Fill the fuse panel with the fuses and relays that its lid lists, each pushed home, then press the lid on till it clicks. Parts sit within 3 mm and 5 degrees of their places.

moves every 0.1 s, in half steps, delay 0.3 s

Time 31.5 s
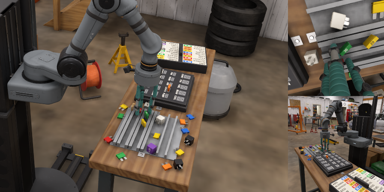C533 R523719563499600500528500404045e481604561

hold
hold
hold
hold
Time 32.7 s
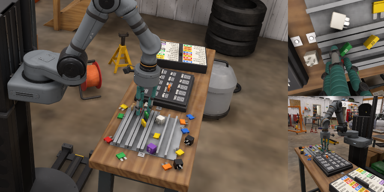C533 R523719563500600500528500404034e481603561

R517448537497500490500
R535456569495500483500
R549468598495500476500
R555482613493500471500
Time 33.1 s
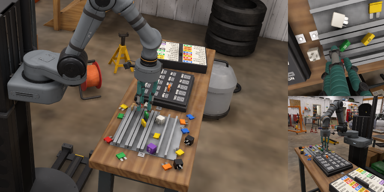C533 R524712564501600500528499404034e477602561

R556488615493500469500
R556490615495498470500
R558492614495498470500
R555494613495500468500
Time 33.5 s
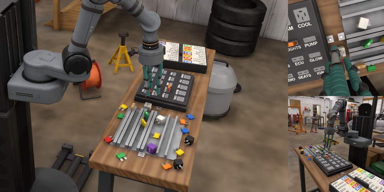C533 R533705583517598495527490404034e473600572

R556492615495500468500
R556492615493500469500
R554496609493500469500
R551500599495500470500
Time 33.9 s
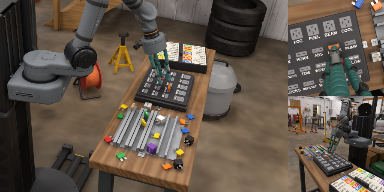C533 R545703608539592490524480405034e476601590

R543504585497500476500
R529510554497500484500
R517514528497500490500
R509510508
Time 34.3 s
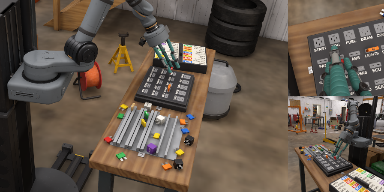C533 R557703632557581486519470406034e481606610

hold
hold
hold
R499502498500500500500
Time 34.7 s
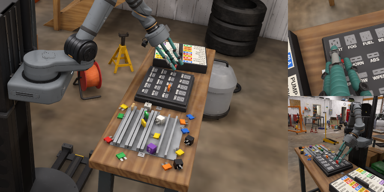C533 R561705640564575484516467407034e484610619

hold
hold
R501502498499502498500
R501504498
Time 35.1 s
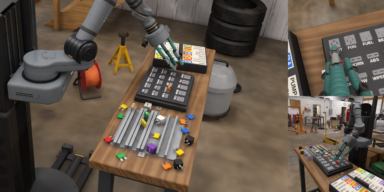C533 R561705640564576485516467407034e484610619

R501504498
R501504498
R499508498
R500510500
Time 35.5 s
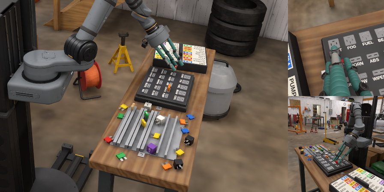C533 R561705640564575484515467407034e484611619

R501512502
R501512502
R500512500
R500514500
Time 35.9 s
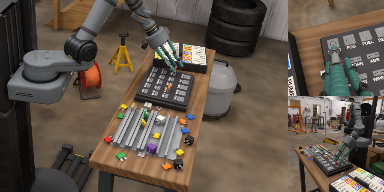C533 R561707639564575484515467407034e485611619

R500518500
R500518500
R500522500
R502524499
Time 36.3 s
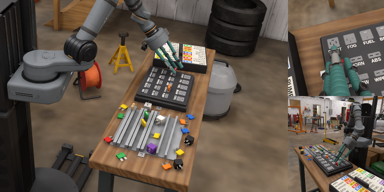C533 R561709639565574484515467407034e485612620

R502526499
R502526499
R501522498
hold
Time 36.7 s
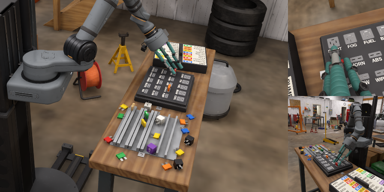C533 R561709639566574484515467407034e486613621

hold
R500510500501500502500
R500502500500500500510
R500502500500500500506
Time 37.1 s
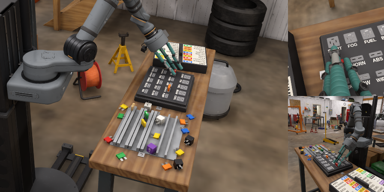C533 R561710639565574484515467407034e486613621

hold
hold
R500496500
R500480500
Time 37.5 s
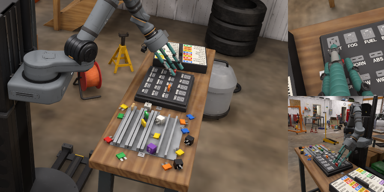C533 R561711639566574484515466407041e486613621

R498462494500500500504
R487454464497494509500
R474460428494488521500
R466476402494484527500
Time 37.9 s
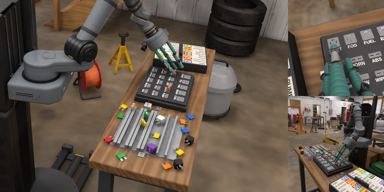C533 R561708639566574484515467407041e485612620

R462494388493482531500
R458506383493480533500
R458512383495478533500
R458512381495476533500
